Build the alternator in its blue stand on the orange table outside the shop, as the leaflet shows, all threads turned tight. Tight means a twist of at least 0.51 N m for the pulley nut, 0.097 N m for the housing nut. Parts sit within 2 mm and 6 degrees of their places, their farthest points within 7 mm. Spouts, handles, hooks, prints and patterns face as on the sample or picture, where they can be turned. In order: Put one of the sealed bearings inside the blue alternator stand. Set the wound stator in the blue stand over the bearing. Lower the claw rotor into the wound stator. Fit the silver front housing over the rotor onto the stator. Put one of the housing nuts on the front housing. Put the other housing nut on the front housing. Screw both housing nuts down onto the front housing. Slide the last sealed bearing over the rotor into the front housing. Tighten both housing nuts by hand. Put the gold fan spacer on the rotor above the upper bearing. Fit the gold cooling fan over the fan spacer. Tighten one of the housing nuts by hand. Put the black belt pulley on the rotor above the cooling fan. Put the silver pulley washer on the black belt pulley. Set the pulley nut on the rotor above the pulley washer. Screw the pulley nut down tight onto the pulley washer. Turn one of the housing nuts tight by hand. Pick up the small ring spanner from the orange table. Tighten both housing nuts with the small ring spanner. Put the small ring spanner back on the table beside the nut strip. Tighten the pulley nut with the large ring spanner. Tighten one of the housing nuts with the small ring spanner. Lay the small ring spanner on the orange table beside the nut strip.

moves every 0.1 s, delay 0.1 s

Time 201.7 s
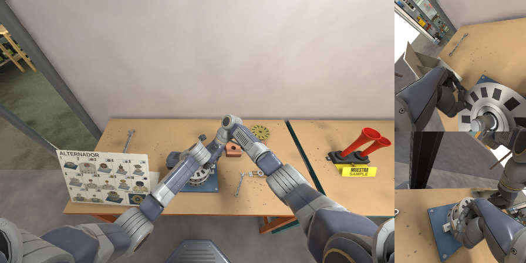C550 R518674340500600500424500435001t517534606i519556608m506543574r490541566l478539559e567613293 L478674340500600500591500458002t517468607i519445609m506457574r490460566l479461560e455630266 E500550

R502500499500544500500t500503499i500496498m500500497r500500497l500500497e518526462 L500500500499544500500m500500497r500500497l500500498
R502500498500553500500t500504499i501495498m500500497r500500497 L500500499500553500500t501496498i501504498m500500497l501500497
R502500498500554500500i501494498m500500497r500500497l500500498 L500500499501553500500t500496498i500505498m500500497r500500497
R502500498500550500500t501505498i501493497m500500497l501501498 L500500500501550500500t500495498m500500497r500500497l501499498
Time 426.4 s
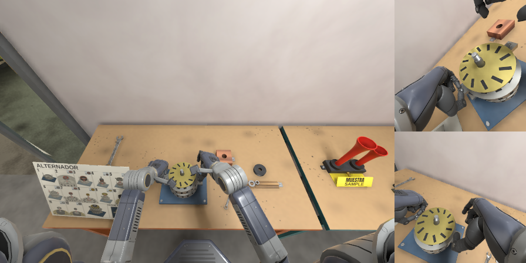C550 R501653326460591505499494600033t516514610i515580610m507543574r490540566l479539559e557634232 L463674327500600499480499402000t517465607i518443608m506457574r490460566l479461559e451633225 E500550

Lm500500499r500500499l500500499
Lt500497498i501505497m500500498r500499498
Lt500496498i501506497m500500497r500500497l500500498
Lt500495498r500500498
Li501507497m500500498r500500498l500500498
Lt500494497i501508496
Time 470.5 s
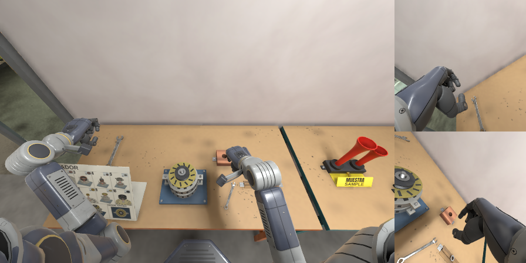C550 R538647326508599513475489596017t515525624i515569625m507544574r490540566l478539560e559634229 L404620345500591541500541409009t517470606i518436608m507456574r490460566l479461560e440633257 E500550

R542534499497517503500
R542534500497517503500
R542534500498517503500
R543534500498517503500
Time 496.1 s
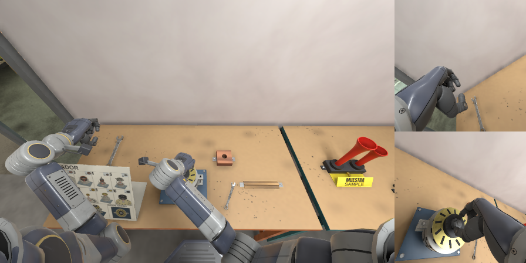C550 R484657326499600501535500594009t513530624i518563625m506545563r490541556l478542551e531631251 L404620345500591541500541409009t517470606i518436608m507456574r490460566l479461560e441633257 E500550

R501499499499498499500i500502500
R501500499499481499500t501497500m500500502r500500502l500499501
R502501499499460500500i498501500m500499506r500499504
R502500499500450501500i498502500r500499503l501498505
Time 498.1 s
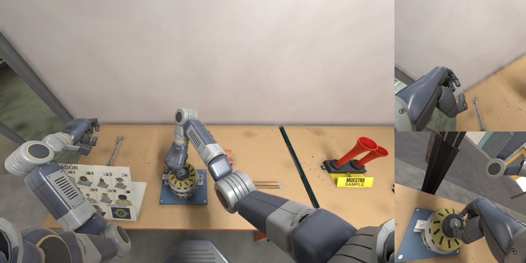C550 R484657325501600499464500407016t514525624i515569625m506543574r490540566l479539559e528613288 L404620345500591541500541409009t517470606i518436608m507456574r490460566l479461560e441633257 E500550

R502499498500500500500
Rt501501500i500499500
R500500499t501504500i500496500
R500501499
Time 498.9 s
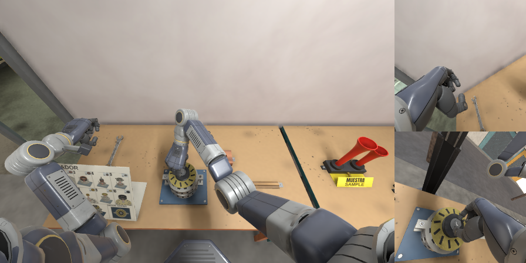C550 R484657325500600500461500408009t515529624i515563625m506543574r490540566l479539559e528613288 L404620345500591541500541409009t517470606i518436608m507456574r490460566l479461560e441633257 E500550

R501500499500549500500i500496500e509527466
R501499499500552500500t501508499i501493498r500501499
R501500499500553500500t502518495i502485494m500500497r500500497l500500498
R501500500500553500500t503526491i504477490
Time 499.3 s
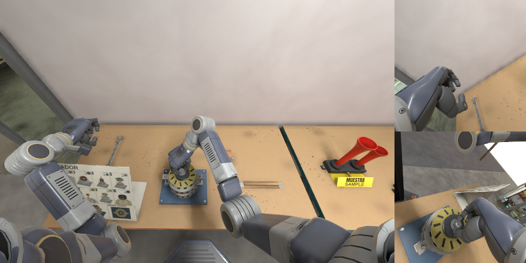C550 R484657326500600500410500457009t515528624i516561625m506544574r490540566l479539559e532624275 L404620345500591541500541409009t517470606i518436608m507456574r490460566l479461560e441633257 E500550

R501499499500552500500t503525491m500500497r500500497l501500497
R501499499500552500500i504477490m500500497r500500497
R501499499500552500500m500500497r500500497l501501498
R501499498500552500500m500500497r500500497l500500498
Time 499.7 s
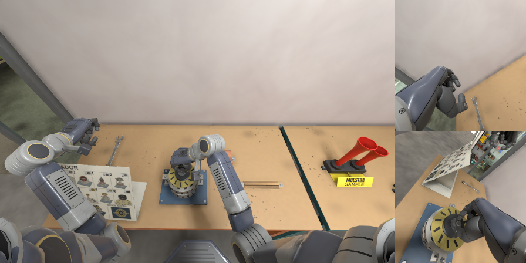C550 R484657326500600500406500534006t514531623i521560625m506544569r490540562l479540556e539632257 L404620345500591541500541409009t517470606i518436608m507456574r490460566l479461560e441633257 E500550

R500499497500551500500
R499499497500550499500t509522492i495478489m500500497r500501497l500500498
R499499498500550499500t512522492i494477489m500500497l500501498
R500499499500551499500
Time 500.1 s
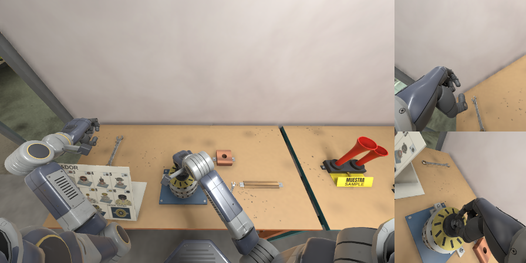C550 R484657326500600499455501589006t511531623i518560625m506544566r490540558l479540553e544634248 L404620345500591541500541409009t517470606i518436608m507456574r490460566l479461560e441633257 E500550

R500499498500552500500i503477490m500501498r499501499l500501498e473494505
R499499498501552500500
R499499498500537499500
R498499498500516499500t502523492i504478491m500500499r500501499l500501499
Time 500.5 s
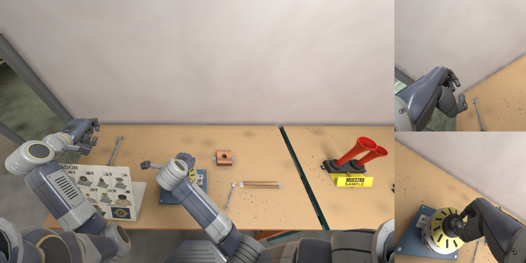C550 R484657326499600500528500596007t518531624i516560625m507545563r490541557l478541551e534632249 L404620345500591541500541409009t517470606i518436608m507456574r490460566l479461560e440633257 E500550

hold
hold
R499499499499500500500t501520493i504479492r500501499
Rt500509497i501490497
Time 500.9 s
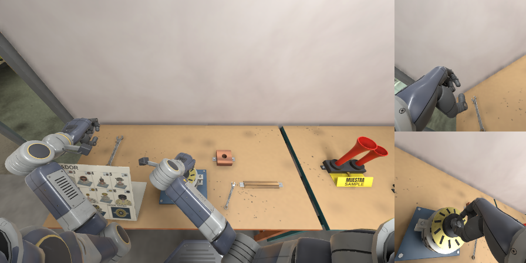C550 R484657326500600501535500594006t518531624i516561625m507545563r490542556l478542551e531631250 L404620345500591541500541409009t517470606i518436608m507456574r490460566l479461560e441633257 E500550

Rt500499500i499500500r500499500
Rt500498500i499501500r500499501
Rt500497500i500502500
R501499499499497500500t501497500i500503500
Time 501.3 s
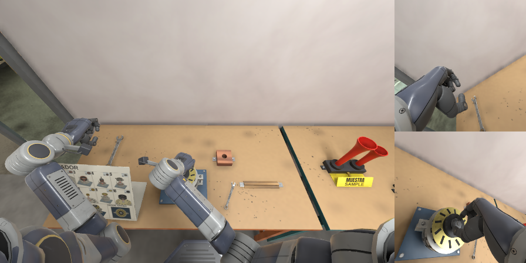C550 R484657326500600500535500594010t518529624i515563626m507545563r490542556l478542550e531631251 L404620345500591541500541409009t517470606i518436608m507456574r490460566l479461560e441633257 E500550

R501500499499479500500t499496500i500505499m500500502r500499502l500498503
R502500499499458500500t498497500m500499507r500499506
R502500498500449500500i500503500m500500506l501498506
R502499498500448501500t498499501m500500506l501500504
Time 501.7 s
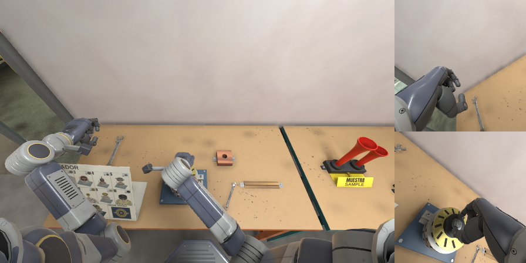C550 R484657326501600498494502600016t517525624i515568625m507544567r490540560l478540553e537632249 L404620345500591541500541409009t517470606i518436608m507456574r490460566l479461560e441633257 E500550

R501499499500449501500m500501504r500500502l501500502
R501500500500449501500m500500502r500500502l500500502
R500500499500449501500m500500502r500500502
R500499499500448501500r500500502l500500502
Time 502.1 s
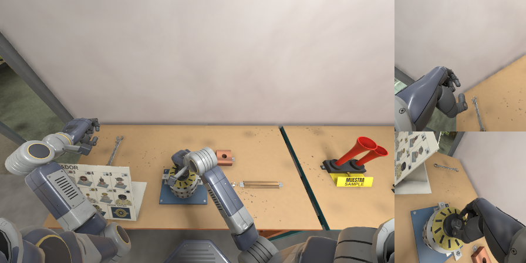C550 R484657326501600499427502568017t515524625i515569625m507544572r490541564l478540557e543634249 L404620345500591541500541409009t517470606i518436608m507456574r490460566l479461560e441633257 E500550

R501499499500447501500m500500502r500500502e482491530
R501499499500447502500
R500499498500447502500l501499501
R501498499500447501500
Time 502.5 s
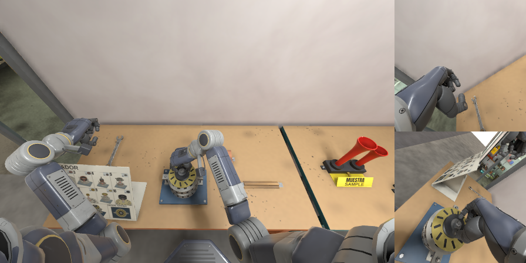C550 R484657326500600499400500497017t515524625i515569625m507544574r490541566l478540559e537630261 L404620345500591541500541409009t517470606i518436608m507456574r490460566l479461560e441633257 E500550

R501498499500448500500
R501499499500448500500
R501500498500448501500
R502499498500450501500
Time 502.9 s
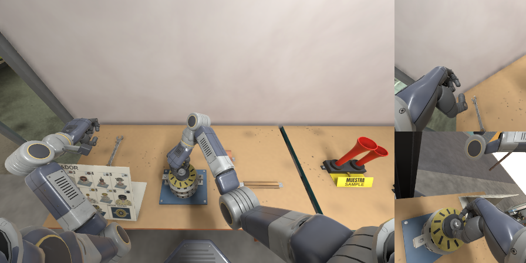C550 R484657325501600499432500427017t515524625i515569625m507544574r490540566l479539560e531620279 L404620345500591541500541409009t517470606i518436608m507456574r490460566l479461560e441633257 E500550

R502499499500468501500
R502499499500488500500
R502500498
hold
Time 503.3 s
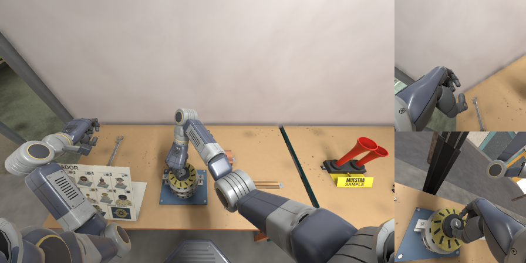C550 R484657325501600499465499406017t515524625i515569625m507544574r490540566l479539560e528612288 L404620345500591541500541409009t517470606i518436608m507456574r490460566l479461560e441633257 E500550

hold
hold
R500500499501500501500t500507500i500495500
hold
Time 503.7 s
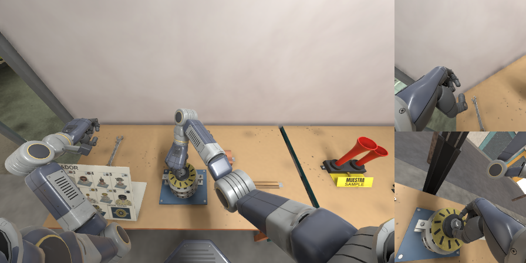C550 R484657325501600499465499406017t515525625i515569625m507544574r490540566l479539560e528612288 L404620345500591541500541409009t517470606i518436608m507456574r490460566l479461560e441633257 E500550

R501500498501500501500t500506500i500495500
R501500498501503500500t500501499i500495500
R501500499500519500500i500495500
R501500499500536500500i500497500e506520477
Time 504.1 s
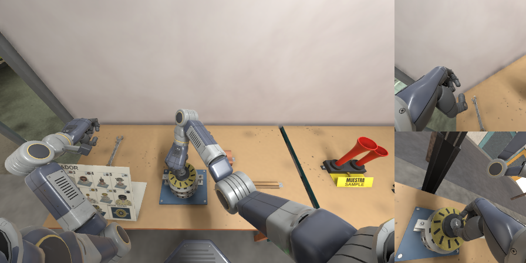C550 R484657325500600500460500408009t515529625i515563626m507544574r490540566l479539560e528613287 L404620345500591541500541409009t517470606i518436608m507456574r490460566l479461560e441633257 E500550

R502499499500544500500t501518495i502486495m500499499r500500499l500500499
R501500499500546500500t504533487i506472486m500500497r500500497l500500497
R501500499500546501500t506543478i508462477
R501499499500542501500t507542478i508464478m500500497r500500497l501500497
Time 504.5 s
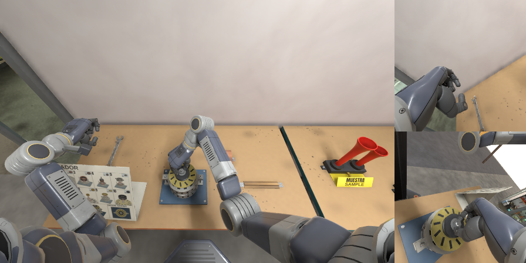C550 R484657326500600500413500452006t514531624i516560625m507544572r490540564l479539558e532623276 L404620345500591541500541409009t517470606i518436608m507456574r490460566l479461560e441633257 E500550

R501499498500526500500i508464479m500500497r500500497
R501499498500510500500m500500497r500500497l501501498
R500499499m500500497r500500497l500500498
hold
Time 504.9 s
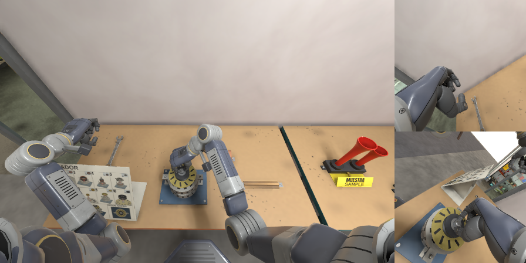C550 R484657326499600501402500482005t513532624i516560625m507544568r490540561l479539555e535628266 L404620345500591541500541409009t517470606i518436608m507456574r490460566l479461560e441633257 E500550

R500499498500503500500t509541479m500500497r500501497l500500498
R500499498500522500500
R500499499500540500500m500500497l500501498
R501499498500531501500t509542478r499501498
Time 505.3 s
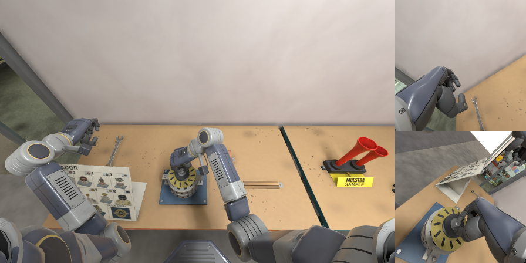C550 R484657325500600500400500504005t514532624i516560625m507544565r490541558l479539553e536630262 L404620345500591541500541409009t517470606i518436608m507456574r490460566l479461560e441633256 E500550

hold
R500499499500502500500
Rt509541478m500501499r500502499l500501500
hold
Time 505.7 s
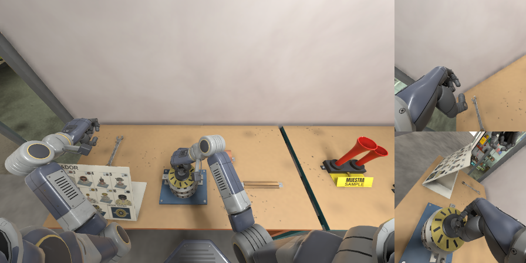C550 R484657326499600500403499523005t514532624i516560625m507544563r490542556l479540551e539632257 L404620345500591541500541409009t517470606i518436608m507456574r490460566l479461560e441633257 E500550

R500499498500503500500
R500500498500522500500
R500500498500540500500
R500499497500531500500
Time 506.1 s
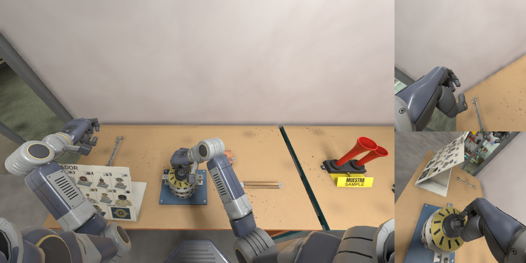C550 R484657326500600500410500544006t516532624i516560625m507545563r490543556l478541551e540632254 L404620345500591541500541409009t517470606i518436608m507456574r490460566l479461560e441633257 E500550

R500499498501512501500
hold
hold
R499500498499521500500e499501492
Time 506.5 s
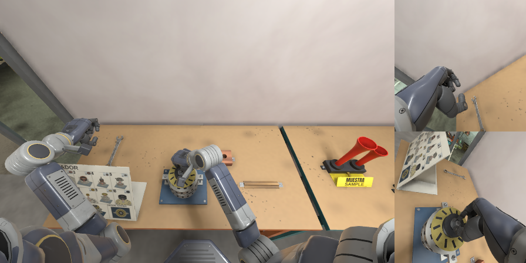C550 R484657326499600501420499560006t516532624i516560625m507545563r490543556l478541551e543634250 L404620345500591541500541409009t517470606i518436608m507456574r490460566l479461560e441633257 E500550

R500500498499540500500
R499499498501533500500
R499499498501515500500
hold
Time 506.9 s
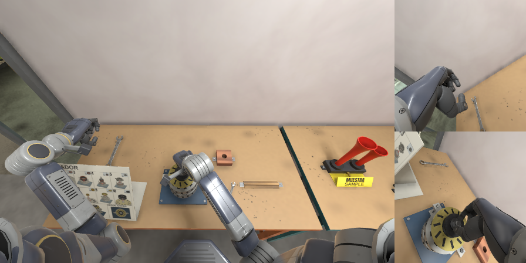C550 R484657326499600501451499587006t515532624i516560625m507545563r490543556l478541551e543634247 L404620345500591541500541409009t517470606i518436608m507456574r490460566l479461560e440633257 E500550

hold
R499500498499521500500
R499500498499541500500e483497500
R499499498501533500500
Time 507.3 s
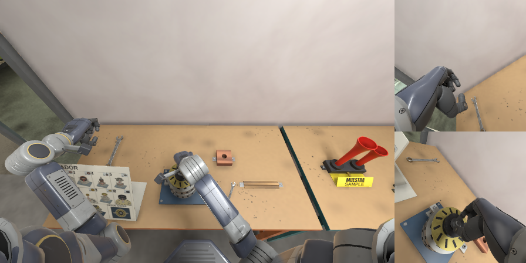C550 R484657326499600500471500596006t516532624i516560625m507545563r490543556l478541551e542634247 L404620345500591541500541409009t517470606i518436608m507456574r490460566l479461560e440633257 E500550

R498499498501514500500
hold
R499499499
R499499499500501500500
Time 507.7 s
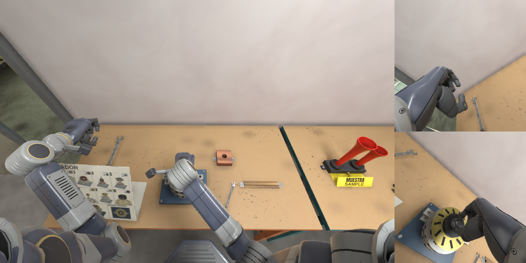C550 R484657326499600501492499600006t515532624i516560625m507545563r490543556l478541551e539633246 L404620345500591541500541409009t517470606i518436608m507456574r490460566l479461560e441633257 E500550

R499500499500519500500
R498500498499539500500
R498499498500534500500
R499499499500515500500
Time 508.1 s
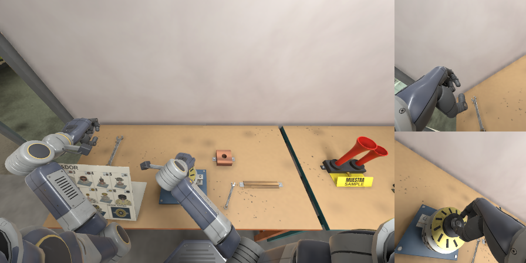C550 R484657326499600500527500596005t515532624i516561625m507545563r490543556l478541551e533632248 L404620345500591541500541409009t517470606i518436608m507456574r490460566l479461560e440633257 E500550

R499499499
R499499499500501500500
hold
hold
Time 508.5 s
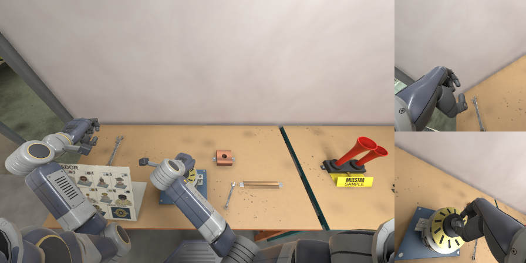C550 R484657326500600501534500594005t515532624i516561625m507545563r490543556l478541551e530631249 L404620345500591541500541409009t517470606i518436608m507456574r490460566l479461560e440633257 E500550

Rt506535484i507467483l500501500
Rt502516495i502485495
Rt500499500i500501500l500499500
Rt500498500i500502500l500499500
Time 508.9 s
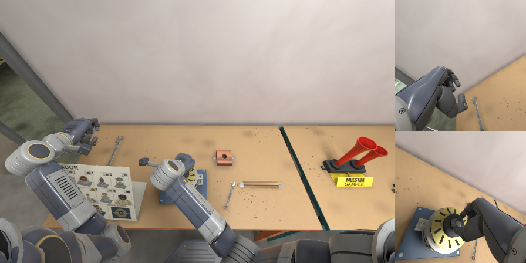C550 R484657326500600501534499594007t515532624i515561625m507545563r490544556l478542551e530631249 L404620345500591541500541409009t517470606i518436608m507456574r490460566l479461560e440633257 E500550

Rt501497500i500502500
R500500499499500500500t501497500i500502500
Rt500494500i500505500m500499504r500498504l501500502
Rt500496500i500505499r500499504l501499503
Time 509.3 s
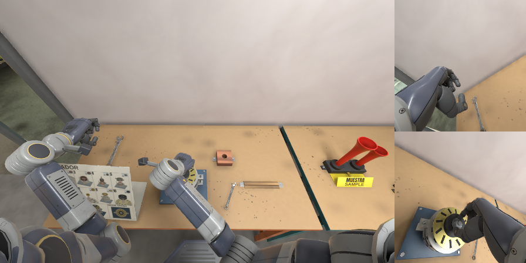C550 R484657326500600500533500594012t515528624i515565626m507545563r490543556l478541551e530631249 L404620345500591541500541409009t517470606i518436608m507456574r490460566l479461560e441633257 E500550

Ri500503500m499500506r500497505l501498504
Rm499500506r500498505l501499505
Rm500500503r500499505
Ri500499500m500500502r500500504l500501503
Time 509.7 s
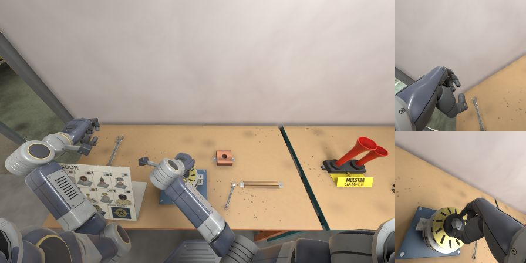C550 R484657326500600500534500594017t515525624i515570626m506544570r490540563l479539557e530631249 L404620345500591541500541409009t517470606i518436608m507456574r490460566l479461560e441633257 E500550

R502499499m500500502l500500502
hold
Rm500500502
Rm500500502
hold
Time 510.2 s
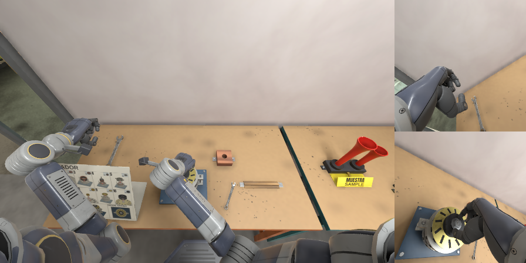C550 R484657326500600500534500594017t515525624i515569626m506544573r490540566l478539559e530631249 L404620345500591541500541409009t517470606i518436608m507456574r490460566l479461560e441633257 E500550

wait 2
R501500499500497499500
R501500500500479499500
R501500500500459500500
R502500499500449501500
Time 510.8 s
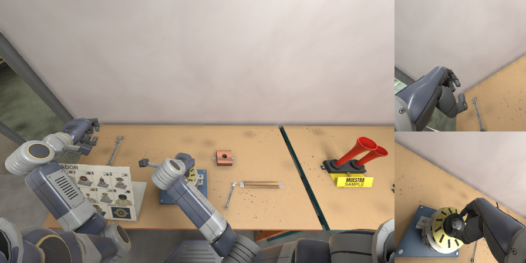C550 R484657326501600499521500598017t515525624i515569626m506544574r490540566l478539559e533631249 L404620345500591541500541409009t517470606i518436608m507456574r490460566l479461560e441633257 E500550

R502499498500447501500
R501499499501448501500
R500499499501450501500
R500499500500449501500
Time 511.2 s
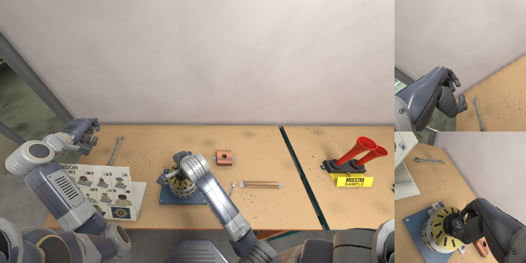C550 R484658326501600499447501585017t515525624i515569626m506544574r490540566l478539559e542634247 L404620345500591541500541409009t517470606i518436608m507456574r490460566l479461560e440633257 E500550

R500499500500448500500e482494523
R500499499500447501500
R500498498500447501500
R501498499500447500500
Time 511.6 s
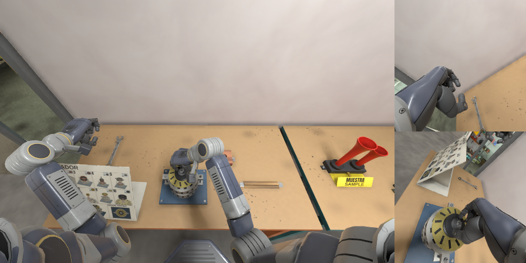C550 R484658326501600500403501525017t515525624i515569626m506544574r490540566l478539559e537631256 L404620345500591541500541409009t517470606i518436608m507456574r490460566l479461560e441633257 E500550

R501499499500447500500
R502499499500448500500
R502499499500448500500
R501499498500448501500
